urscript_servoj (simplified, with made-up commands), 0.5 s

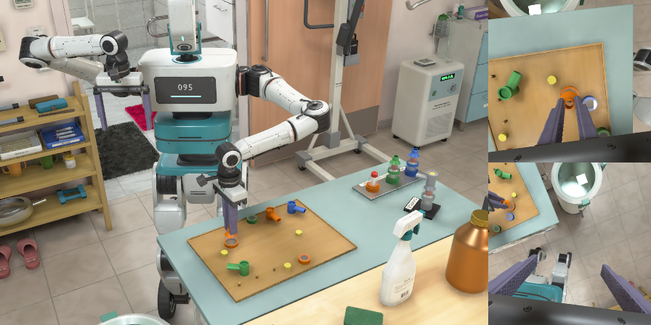R joints 133 44 -95 116 -51 98 -106, 321 -160 361, 0 0 -100, 1 -100 0, 128. L joints 86 38 -98 102 -95 80 8, 450 160 71, 0 0 -100, -83 -55 0, 21. Torso joints 379. Base. Camera 1713 281 1030, -87 -5 -50, -5 100 -2
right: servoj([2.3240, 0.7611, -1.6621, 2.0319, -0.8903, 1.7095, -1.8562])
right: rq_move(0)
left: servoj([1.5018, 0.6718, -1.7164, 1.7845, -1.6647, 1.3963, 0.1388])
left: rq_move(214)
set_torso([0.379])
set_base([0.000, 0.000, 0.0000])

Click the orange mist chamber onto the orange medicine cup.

right: servoj([2.3243, 0.7595, -1.6619, 2.0314, -0.8898, 1.7094, -1.8552])
left: servoj([1.6117, 0.8134, -1.6435, 1.9244, -1.5591, 1.5182, 0.1237])
left: rq_move(234)
set_base([0.000, 0.000, 0.0001])
